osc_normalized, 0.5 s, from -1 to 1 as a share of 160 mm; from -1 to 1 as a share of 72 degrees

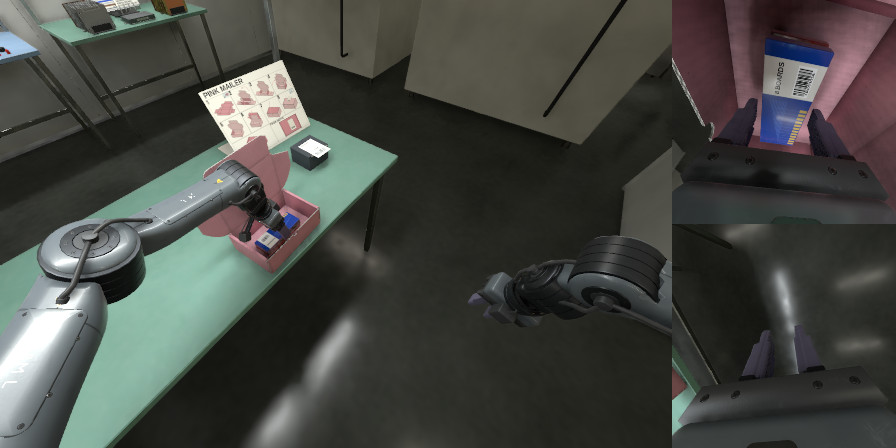R 486 -291 144, 23 7 -97, -54 -82 -19, 30. L 700 269 48, 23 -12 -97, 44 90 0, 69. Base. Head 8 52. Camera 234 10 711, 61 8 -79, 14 -99 0

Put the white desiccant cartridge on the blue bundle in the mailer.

[0.000, 0.000, 0.000, 0.000, 0.000, 0.000, 0.37, -0.032, 0.015, 0.334, 0.003, 0.000, -0.004, -0.47, 0.000, 0.000, 0.000, 0.000, 0.000]
